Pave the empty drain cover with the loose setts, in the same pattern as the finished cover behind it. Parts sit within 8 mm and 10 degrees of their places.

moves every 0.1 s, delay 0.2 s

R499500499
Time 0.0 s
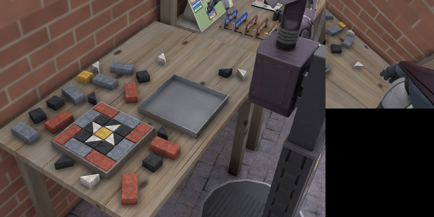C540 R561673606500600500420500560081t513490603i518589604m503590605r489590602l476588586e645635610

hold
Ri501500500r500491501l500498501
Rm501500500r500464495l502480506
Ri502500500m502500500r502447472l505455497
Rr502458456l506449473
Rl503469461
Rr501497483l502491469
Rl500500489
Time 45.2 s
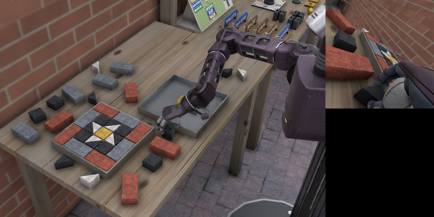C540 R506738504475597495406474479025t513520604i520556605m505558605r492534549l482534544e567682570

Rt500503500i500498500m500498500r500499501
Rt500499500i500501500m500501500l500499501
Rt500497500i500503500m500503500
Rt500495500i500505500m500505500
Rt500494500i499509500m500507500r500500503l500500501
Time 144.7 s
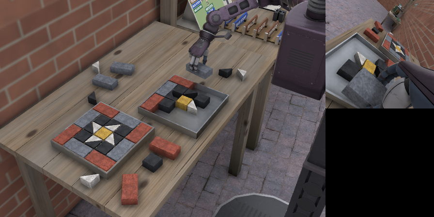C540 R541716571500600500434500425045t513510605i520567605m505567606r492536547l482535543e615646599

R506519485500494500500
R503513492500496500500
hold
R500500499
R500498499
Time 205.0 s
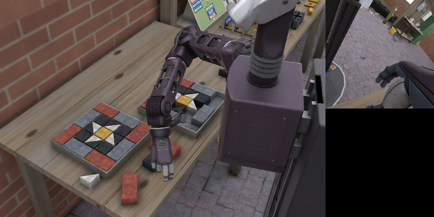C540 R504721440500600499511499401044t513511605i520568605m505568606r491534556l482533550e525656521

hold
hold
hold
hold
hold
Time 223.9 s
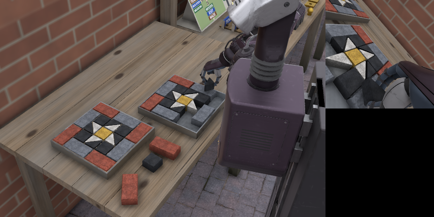C540 R550724557501600501406500533027t513518605i519558605m505558605r491535547l482535543e598627520

R484500473499480500500
R485502475500481500500
R487503478500483500500
R489504482500486500500
R492504487500490500500
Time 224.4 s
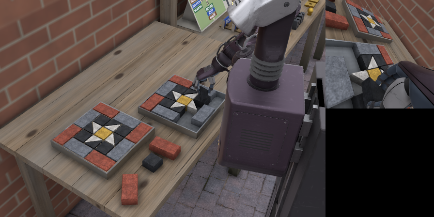C540 R542725544500600500400500499027t513518605i519558605m505558605r491535547l482535543e594626522

R495505492500493500500
R497504496
hold
R500500499500500500500
R500499499
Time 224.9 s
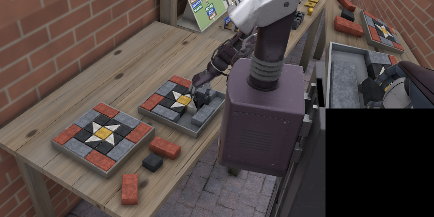C540 R539727539500600500402500482027t513518605i519558605m505558605r491535547l482535543e591628524

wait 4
R499499500
hold
hold
hold
R500501499501498501500
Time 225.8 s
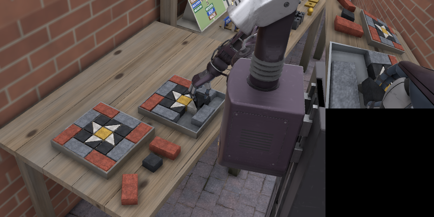C540 R539727539500600500402500482027t513518605i519558605m505558605r491535547l482535543e591628524

R500504499502497501500
R499509499
R499513499t500514497i500493499m500493497r500501500
R499514499
R499511499
R499506499
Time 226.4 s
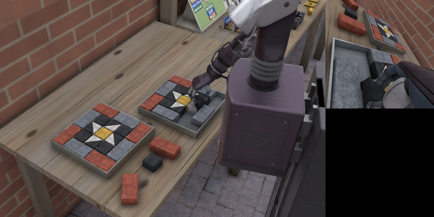C540 R539731539499600502402500480027t513518605i520558605m505558605r491535547l482535543e590631524

hold
hold
R500500499t501511498i499495499m500494498
Rt500504500i500498500m500498500
R500499499t500499500i500501500m500501500
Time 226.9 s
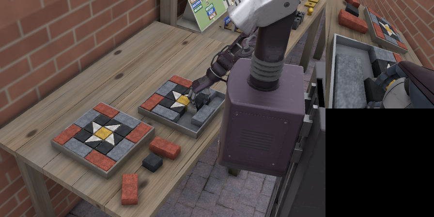C540 R538734539499600502402499480027t512518605i520558606m505558605r491536547l482535543e588633525

R500498499t500497500i500503500m500503500
R499493499500499500500t500496500i500505500m500505500
R498487497t500485499i500518499m500516499r500499504l500499503
R494484489500496500500i500517500m500517500r500499503
R488483480500494500500m500512500r500498506l500499505
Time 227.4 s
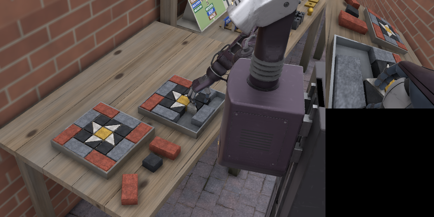C540 R539732539499600502402499479037t512513605i520562606m505563605r491536547l482535543e589632525

R481487469500491500500r500500503
R476491462500490500500r500500503
R472496456499489500500r500500502l500500501
R471498455499489500500t501500501r500499502l500500501
R475499460499490500500
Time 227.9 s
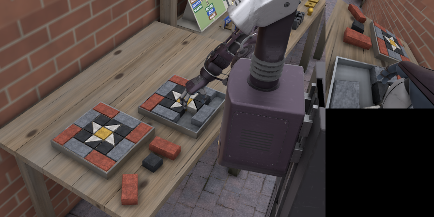C540 R531726526499600502406500467064t512501604i520578606m505577605r492535553l482534548e589627525

R480499468500492500500r500500501
R482499472500492499500l501500501e484504505
R483500474500493499500
R483500475500494500500e485506504
R484500474500494500500l500499501e487510503
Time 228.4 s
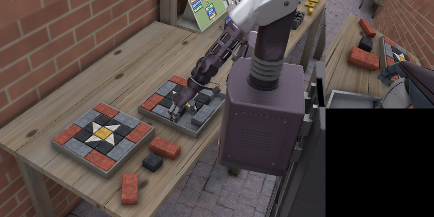C540 R520725509499600501412500452064t513501605i520578606m505577605r492534555l482534549e579629528

R484499473499494500500
R481499469500493500500
R476500461500491500500e507549495
R472500455500489500500e505564490
R471500454500489500500
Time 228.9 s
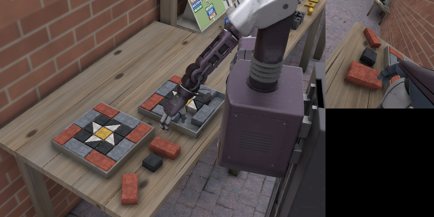C540 R511726496500600500418500442064t513501605i520578606m505577605r492534555l482533550e575636529

R472502455500488500500
R474504457500489500500
R478508463500490500500
R482512470500492500500
R488514480500494500500
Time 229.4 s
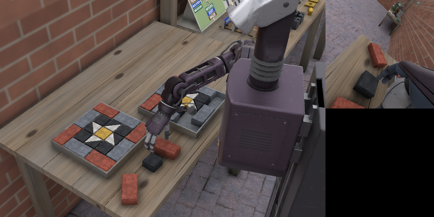C540 R497727474500600500431500428064t513501605i520578606m505577605r492534555l482533551e571667521

R494513489500496500500
R499509495500497500500
R500504499
R500501499
hold
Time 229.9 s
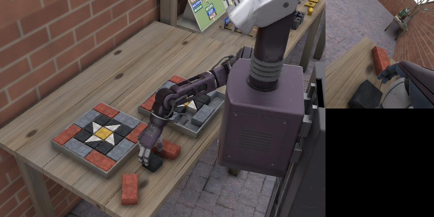C540 R493733467500600500438500422064t513501605i520578606m505577605r492534555l482533551e564679515

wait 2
R500508500t500503500i500497500m500495500
R500516500500501500500
R501516499i500497500m500495500
R500509499t500503500i500497500m500495500
R500503499i500497500m500495500
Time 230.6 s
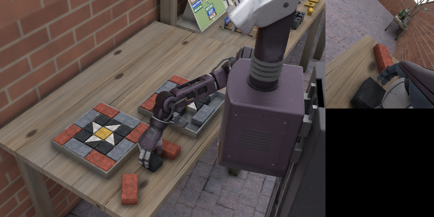C540 R493737467500600500437500422058t513503605i520575606m505573605r492534555l482533551e565680514

Rt500503500i500496500m500495500
R500500499t500503500m500500499
Rt500503500i500496500m500501500
Rt500503500i500496500
Rt500503499i500496499
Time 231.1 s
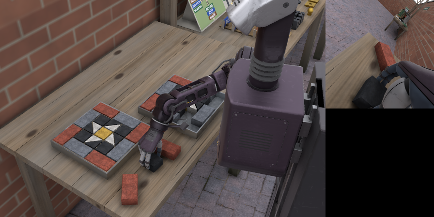C540 R493738467500600500437500422050t513507605i520570606m505569605r492534555l482533551e565681513

Rt500499500i500500499
Rt500505500i500498500m500497500l500500499
Rt500511499i500495500m500494499r500500497l501500498
Rt501515498i499492499m500492498
Rl501500498
R500496499t501516498i499490499m500491498r500500498l501500498
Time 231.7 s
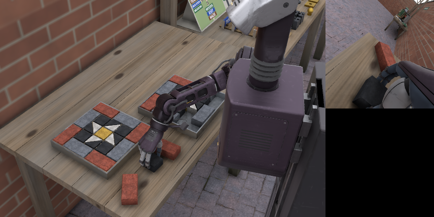C540 R493738467500600500437500422047t513509605i520568605m505568605r492534555l482533550e565681513

R500491499m500492499r500500498
R500482499r500500498l500500498
R500473499r500500498l500500498
R504469507e502478515
R511473520500499499500r500500498l500500498
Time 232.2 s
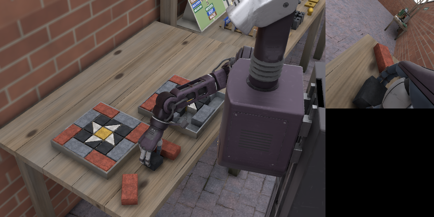C540 R493735467500600500437500422045t513509604i520567605m505567605r492534551l483533547e565680514

R519481534
R524490542500498500500
R527496546500498500500
R527499547500498500500r500501499l500501499
R526499547500498500500
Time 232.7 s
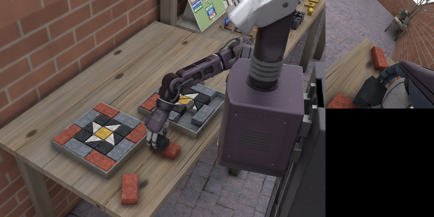C540 R500724479500600500438500421045t513509604i520567605m505567605r492534549l482533544e571663523

R525499546
R526500546500498499500
R526499547r499501499l500501500
R525499546500498500500
R523499543
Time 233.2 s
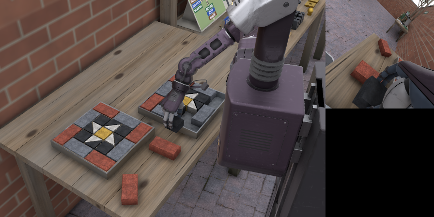C540 R514724503500600500441500419045t513509604i520567605m505567605r492535548l482534543e575637529

R521501537
R517503530501499500500
R513505521
R508507512500499500500
R504506506
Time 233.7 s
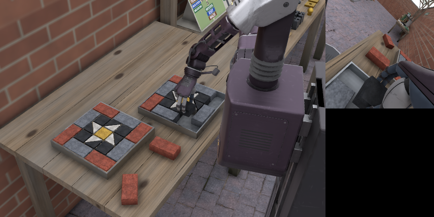C540 R525725524500600500442500418045t513509604i520567605m505567605r491535547l482535543e574629529

hold
hold
hold
R499501498501500499500
R499504498
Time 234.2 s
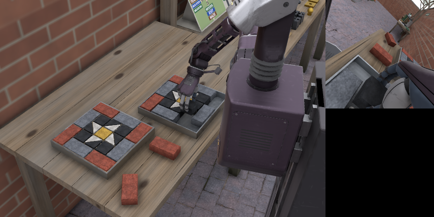C540 R528727528500600499443499418045t513509604i520567605m505567605r491535547l482535543e575632529

R499509498
R499512499
R499513498
R500510499
R500506499
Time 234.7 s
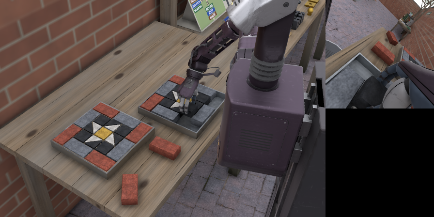C540 R527731527501600500443500418045t513509604i520567605m505567605r491535547l482535543e575636529

hold
R499499499
hold
hold
Rt500508500i500496500m500496500
Rt499500500i500499500m500500501
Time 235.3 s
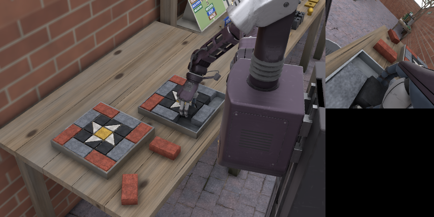C540 R527734527501600500443501418045t513509604i520567605m505567605r491535547l482535543e576640528

R500498499t500498500i500502500m500502500
R500497499t500496500i500504500m500504499
R500493499t500492500i500510500m500510499r500500501l500500501
R499489497t500494500r501498503l500499503
R495484489500499500500m500505500r500499505
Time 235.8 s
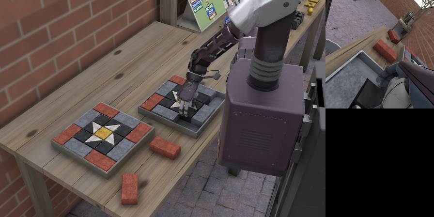C540 R527733527501600500443501418052t513506605i520570605m505571605r491535547l482535543e576639528

R490483480r500499503l501499504
R484486470500499500500r500500502l501499503
R480491463500499500500r500500502l501499503
R477496457500498500500
R476499454r500500502
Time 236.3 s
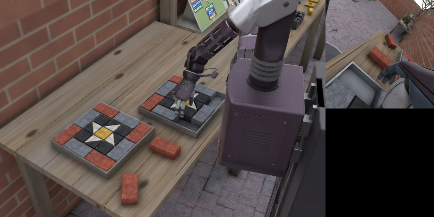C540 R523726519501600501444501417064t513501605i520578605m505578605r492534552l482533548e575632529

R476500453r500500502l500500501
R476500454500499500500
R477502457
R479506460500499500500
R482511467
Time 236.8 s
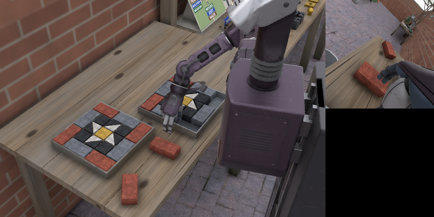C540 R511726497501600500446501416064t513501605i520578605m505578605r492534555l482532550e576645528

R487514476500499501500
R493513486
R498511493
R499507497
hold
